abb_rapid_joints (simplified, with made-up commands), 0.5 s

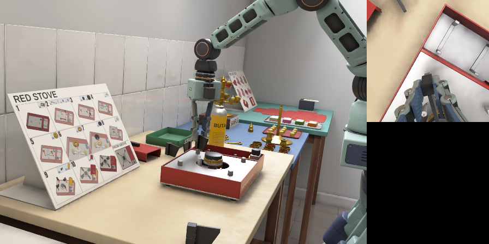R joints -42 42 -40 96 32 54 34, 538 126 945, 0 0 -100, -70 -72 0, 18. Torso joints 384. Base. Camera 110 1331 1236, 37 -91 -19, -92 -39 8
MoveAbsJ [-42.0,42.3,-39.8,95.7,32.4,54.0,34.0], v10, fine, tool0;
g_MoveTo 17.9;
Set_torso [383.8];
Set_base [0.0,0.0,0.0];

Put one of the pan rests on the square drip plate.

MoveAbsJ [-41.5,43.3,-39.0,95.9,33.1,52.7,33.6], v30, fine, tool0;
g_MoveTo 8.7;
Set_base [0.0,0.1,0.0];
